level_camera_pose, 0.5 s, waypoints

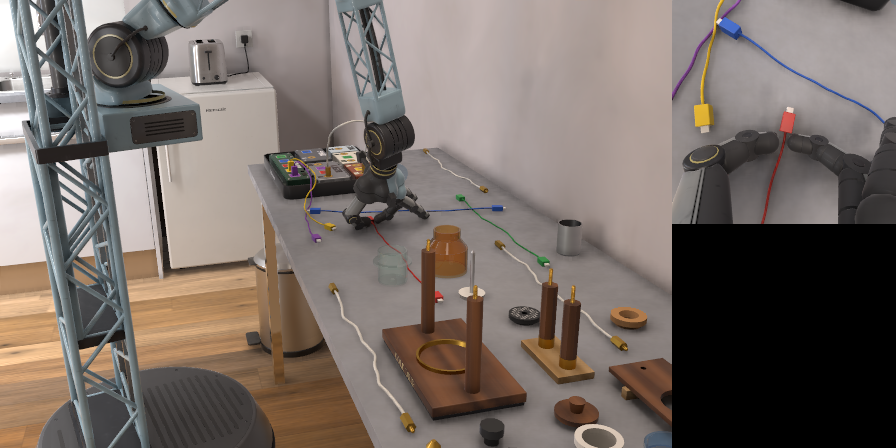R 67 591 1669, -12 86 49, 91 -10 40, 9, tips 0 -18 158, 30 125 157, 0 14 160, -30 125 156. Base. Camera 599, -1 33 94, 100 3 0
R517648667488586549591490540009t500500500i500500500m500500500r500500500 B500500500

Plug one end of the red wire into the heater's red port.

R517648667488586549591490540000t500506500m500492500
